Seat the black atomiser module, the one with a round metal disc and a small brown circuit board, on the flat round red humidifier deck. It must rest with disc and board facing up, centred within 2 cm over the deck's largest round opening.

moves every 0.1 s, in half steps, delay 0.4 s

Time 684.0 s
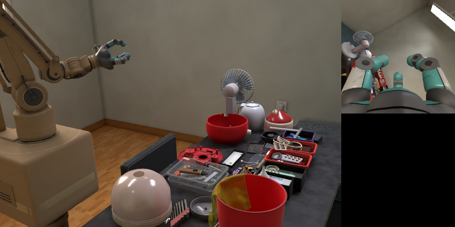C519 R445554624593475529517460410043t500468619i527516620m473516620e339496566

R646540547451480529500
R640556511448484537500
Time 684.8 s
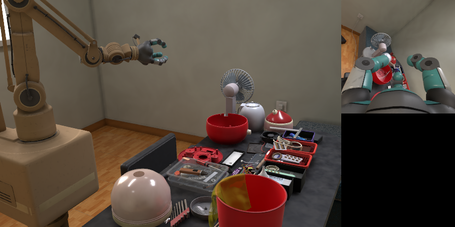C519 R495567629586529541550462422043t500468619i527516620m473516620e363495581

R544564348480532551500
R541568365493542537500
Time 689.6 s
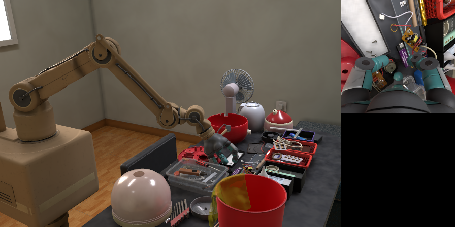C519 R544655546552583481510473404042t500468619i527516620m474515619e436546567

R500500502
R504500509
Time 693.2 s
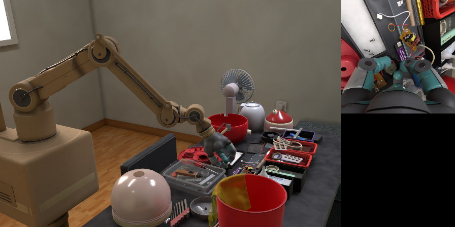C519 R545650546552583482510473404022t500476617i515509614m481511616e434543567

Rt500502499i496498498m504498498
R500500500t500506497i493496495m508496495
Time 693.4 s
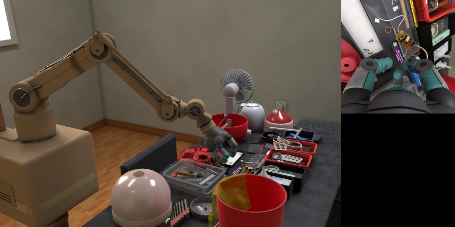C519 R545645546552584482510473404022t500477617i517510616m482510616e433540567

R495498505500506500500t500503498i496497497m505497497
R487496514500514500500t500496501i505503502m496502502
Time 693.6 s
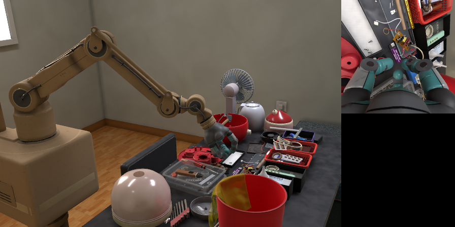C519 R546642546552584482510473404025t500476618i519511617m481511617e432539567

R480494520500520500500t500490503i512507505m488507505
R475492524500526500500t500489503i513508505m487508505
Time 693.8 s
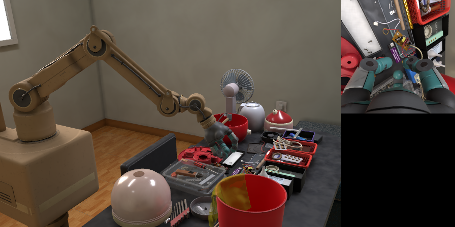C519 R546643546552583482510473404021t500477617i517510616m482510616e432539567

R475494526500528500500
R477494526500528500500
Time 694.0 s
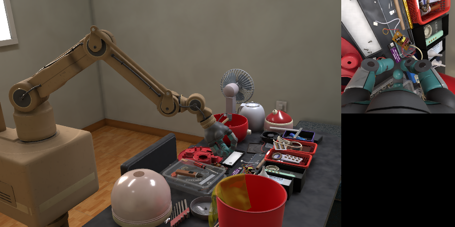C519 R544642548551584479505473404017t500478616i515509614m485509615e432538569

R479494522500522500500
R485496515500516500500
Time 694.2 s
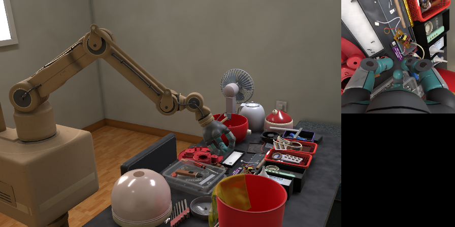C519 R542641550549583475496473404033t500471618i522513618m478513618e431537571

R490498510500512500500
R495498505
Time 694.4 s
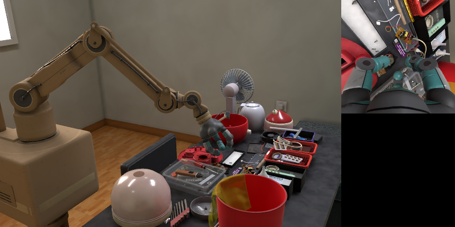C519 R540641552547583471488473404041t500468619i526515619m474515619e430535574

hold
hold
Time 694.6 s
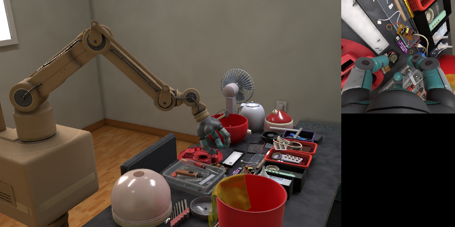C519 R538640554545583467481473406043t500467619i527516619m472516619e430535575

hold
R509518485
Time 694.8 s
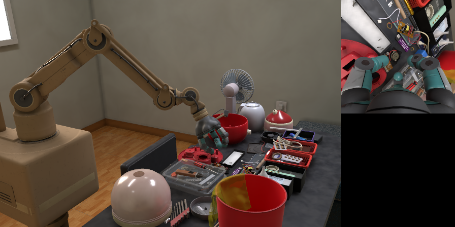C519 R537640555543583466477473406044t500467619i528516619m472516620e430534576

R518538469
R524548462
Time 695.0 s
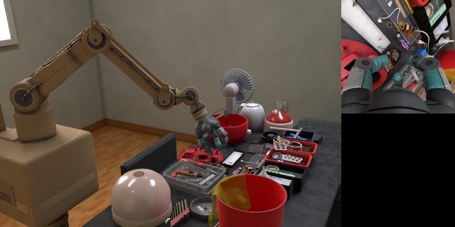C519 R537640555543583466477473406044t500467619i528516619m472516620e430534576

R523546466
R515538476
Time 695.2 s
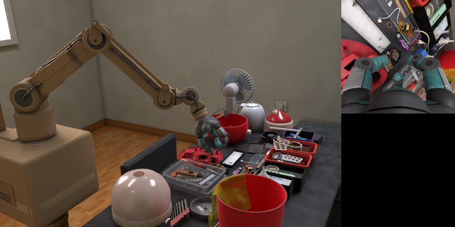C519 R537642554543583465477473406044t500467619i528516619m472516620e431536575

R507530485
R501518494
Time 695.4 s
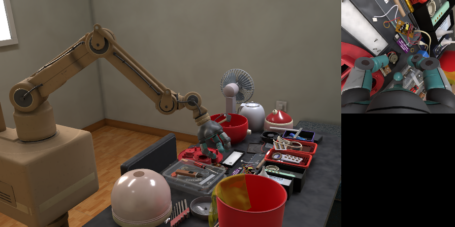C519 R540647550543583466477473406044t500467619i528516619m472516620e434541573

R500508498
hold
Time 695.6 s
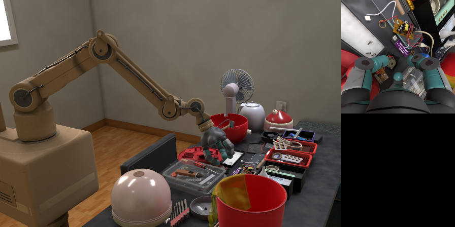C519 R542652547543583466477473406044t500467619i528516619m472516620e436545572

hold
hold
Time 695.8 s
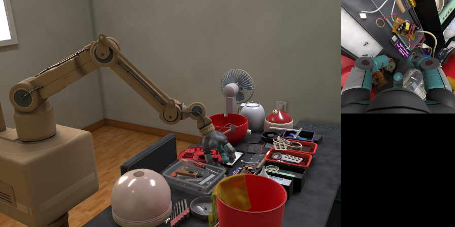C519 R542654546543583466477473406044t500467619i528516619m472516620e437547571

R500504498500500502500
R501510496
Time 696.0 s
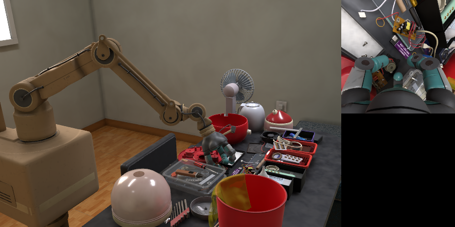C519 R542654546543583466477473406044t500467619i528516619m472516620e437547571

R500510498
R498508500
R498506500
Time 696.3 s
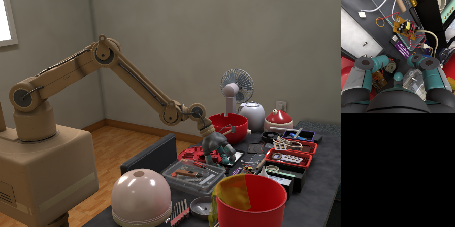C519 R542655546543584465477473406044t500467619i528516619m472516620e437548571

R498506498
hold
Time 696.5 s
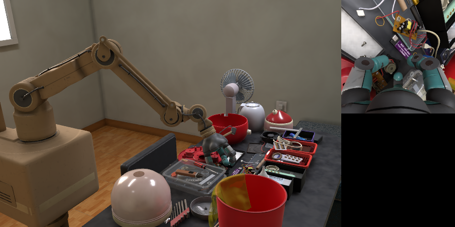C519 R543656546542584465477473406044t500467619i528516619m472516620e438549571

hold
Rt500501501
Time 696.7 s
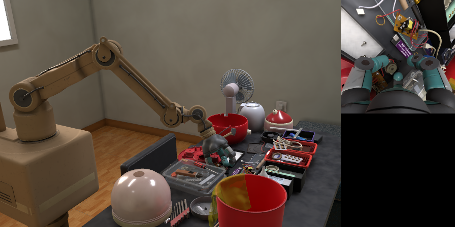C519 R542657546542584465477473406044t500467619i528516619m472516619e438549571

Rt500501500i498499499m501499500
Rt500504499i494497498m505497498
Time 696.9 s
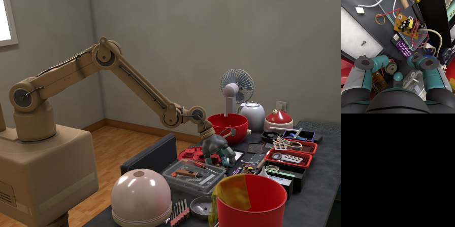C519 R542657546542584465477473406043t500467619i528516619m473516619e438549571

Rt500504498i494496497m506497498
Rt500503499i496498499m503498499
Rt500501500i499499500
Rt500501500
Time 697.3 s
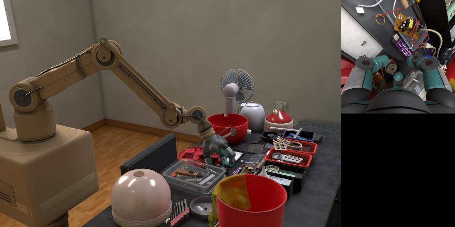C519 R542657546542584466477473406041t500468619i526515619m474515619e438549571

R500502500498500500500t500504498i496498498m506497497
Rt500508496i491495495m510494494
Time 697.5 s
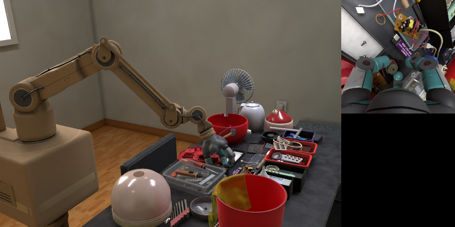C519 R542657546542584466477473406036t500470618i523513617m476514618e438550571

R500504498t500508496i491495494
Rt500509496i493496496m510494494
Ri497498498
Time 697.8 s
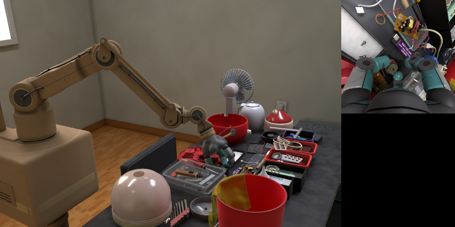C519 R542657546543584465477473406035t500470618i523513618m476514618e438550571

R500504498
hold
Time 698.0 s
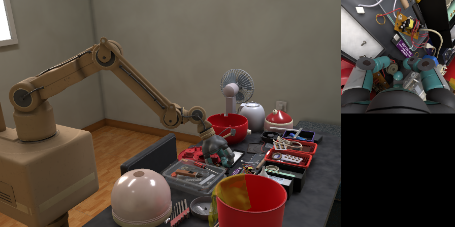C519 R542657546543583465477473407030t500470618i517510614m477513618e438550571

hold
hold
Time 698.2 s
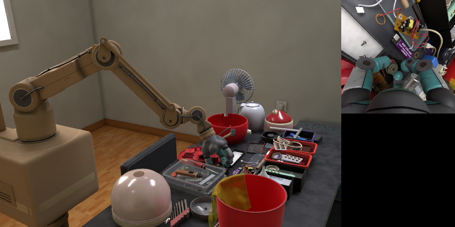C519 R542657546543583465477473406028t500470618i514508612m477513618e438550571

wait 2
R500494498
R500484498
R502472498
R502460498t500505498i504502503m505497497
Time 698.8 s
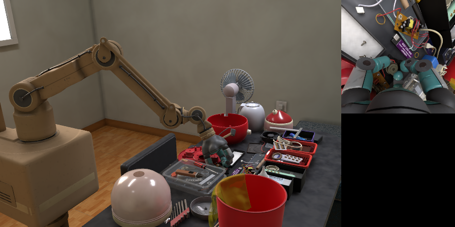C519 R542657546543583465477473406028t500470618i514508612m477513618e438550571

R504454499t500502499i507504504m502499499
R504452499
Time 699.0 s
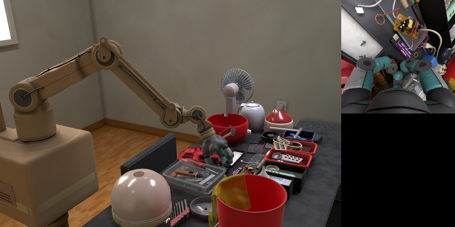C519 R542656545543583465477473407026t500471618i514508612m478513617e437549571

R504458501
R502468500t500503499i500500501m503498499
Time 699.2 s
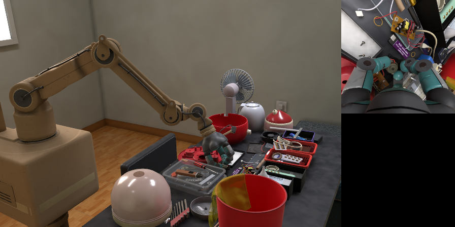C519 R543652545543583465477472407026t500471618i514508613m478512617e436546571

R502482500t500505498i498499499m504498498
R500490498i496498498m506497497
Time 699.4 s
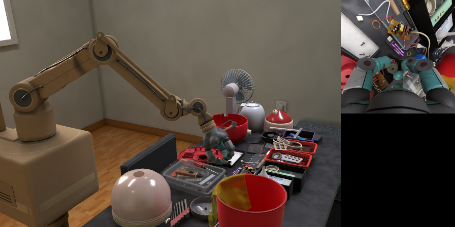C519 R543647545542583465477472407030t500471618i519511615m478512617e435543571

R500496500t500507497i496497497m507496496
Rt500507496i495497497m508495495
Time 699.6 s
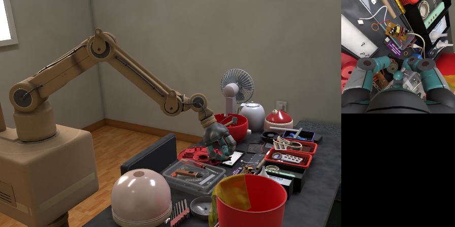C519 R543643545542583465477472407031t500471618i520512616m478512617e434541571

Rt500508496
hold
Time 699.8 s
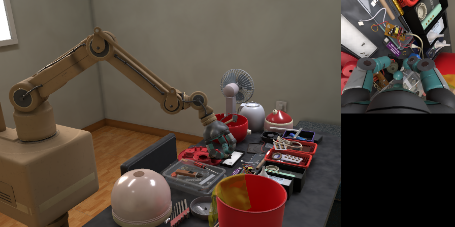C519 R544642545543583465477472407029t500471618i518511616m479512617e433540571

hold
R488500508504496501500
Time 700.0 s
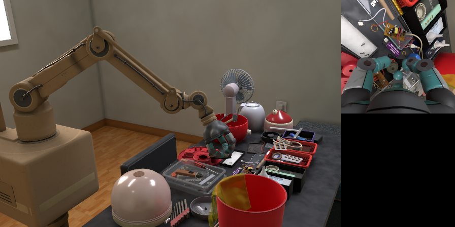C519 R544642545543583465477472407027t500471618i516509614m479512617e433540571

R478500518507490504500
R471498525509486506500
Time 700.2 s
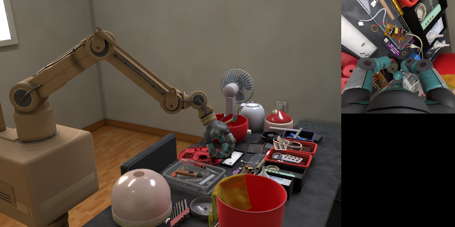C519 R544642545543583465477472407026t500471618i514508613m479512617e433540571

R466500528511484508500
R463500531512482511500
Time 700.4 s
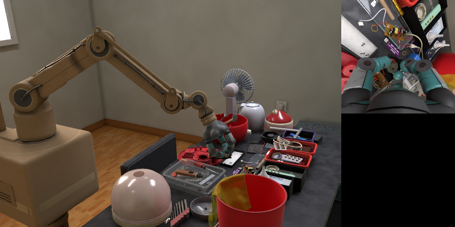C519 R542642547543584467480474406025t500471618i514508613m479512617e433540571

R463500531514482511500
R463502531515482509500
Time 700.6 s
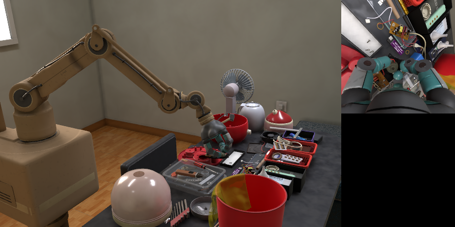C519 R540642549543586471484476404025t500471618i514508613m479512617e431537571

R464504530513484509500
R466510528509490506500
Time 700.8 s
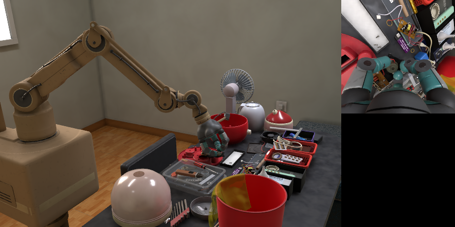C519 R536642552541588478491479403025t500471618i514508613m479512617e430534571

R473518523505494503500
R483522515
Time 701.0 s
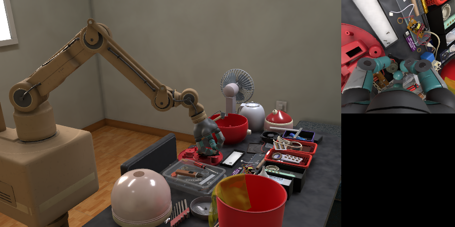C519 R532643556540591485499484401025t500471618i514508613m479512617e428532571

R490520508
R495516505
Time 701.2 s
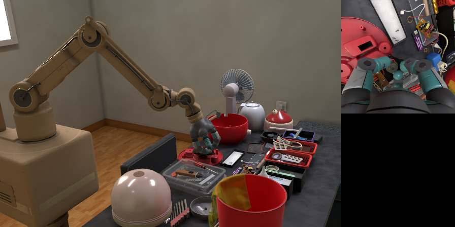C519 R528644559538592490503488401025t500471618i514508613m479512617e427531571

R498510502
R500506500
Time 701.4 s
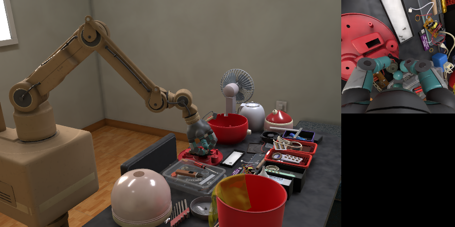C519 R526646561538592491504488401025t500471618i514508613m479512617e427531572

R500504500
hold
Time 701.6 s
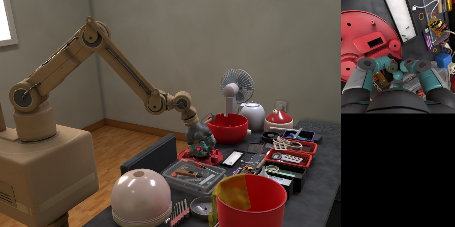C519 R525648561538592491504489401025t500471618i514508613m479512617e428532572

hold
hold
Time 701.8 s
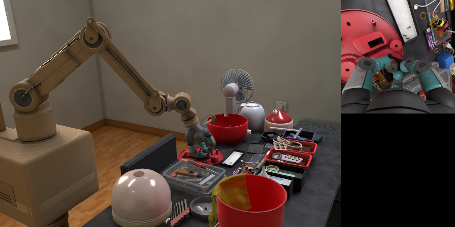C519 R525649561538592491504489401025t500471618i514508613m479512617e428533572

R500500500
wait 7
Ri501500501
Rt500504498i504503503m504498498
Rt500499500i511506506m497502501
Rt500496501i514508506m493504502
Rt500495501m492505502
Rt500495501m492505502
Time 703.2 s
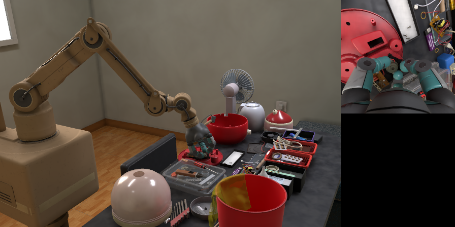C519 R525649561538592491504489401025t500471618i514508613m479512617e428533572

Rt500496501i504502501m492505503
Rt500499501m492505503
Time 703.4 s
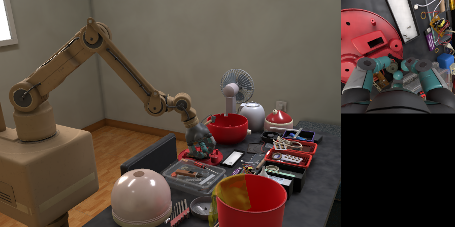C519 R525649561538592491504489401033t500471618i521512617m477513618e428533572

Rm491505503
Rt500501500
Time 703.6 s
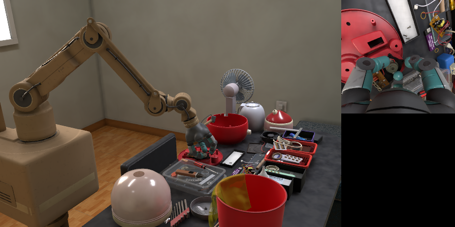C519 R525649561538592491504489401039t500468619i526515619m476514618e428532572

R500500500m491505504
R500498500m490506504
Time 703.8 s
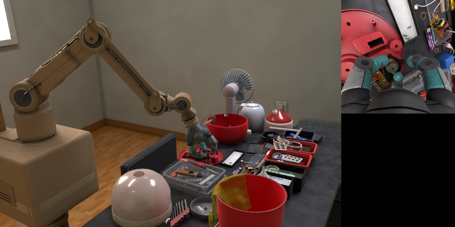C519 R525649561538592491504489401044t500466620i528516619m474515618e428532572

R500496500
R498486500
R496472499m492504503
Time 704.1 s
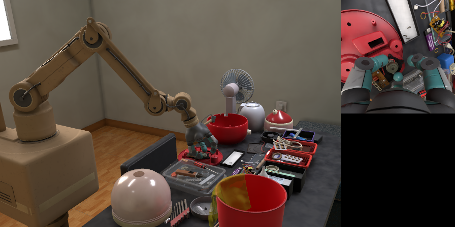C519 R525649561538592491504489401044t500466620i528516619m473515618e428532572

R494454501m499501501
R491442502m505497499
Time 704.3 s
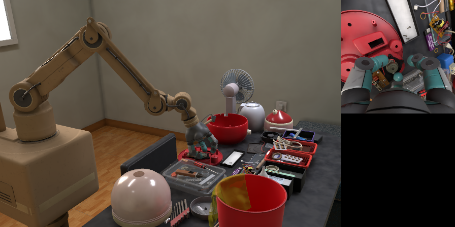C519 R525648561538592491504489401046t500466620i528516619m471517619e428532572

R487432504m506496498
R483426503
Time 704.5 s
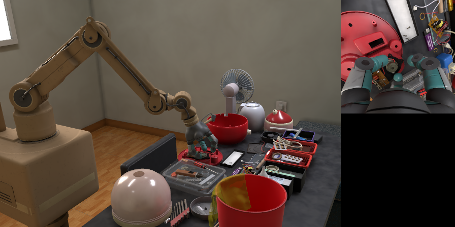C519 R525646561537592491504489401050t500466620i528516619m466520621e427530572

R481424504
R483426505
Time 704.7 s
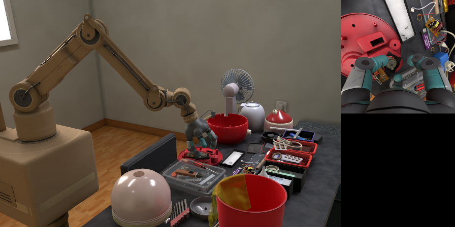C519 R524639562538592491504489401050t500466620i528516619m466520622e423526572

R487438504
R489452502
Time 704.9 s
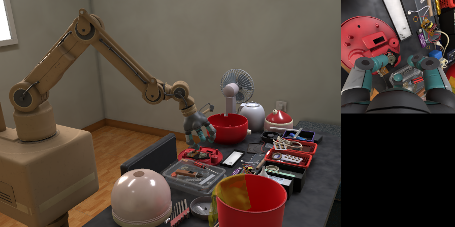C519 R523633562537592491504489401048t500467620i528516619m469518621e418521573

R494472501
R496488501
